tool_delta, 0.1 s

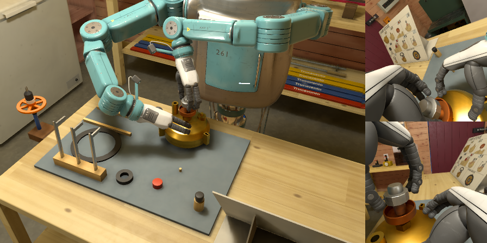R -4 706 851, 56 66 49, 71 -9 -69, 65, tips 18 7 125, 21 86 125, 6 88 124. L 21 640 878, -1 100 0, -43 0 90, 47, tips 16 -15 125, 22 -77 125, 4 -78 125. Base. Camera 792, 1 64 77, 100 -1 0

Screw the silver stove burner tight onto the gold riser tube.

R498499504500500500499t497501500i500500500m499498500 L500500501500500501500t500501500 B500500500
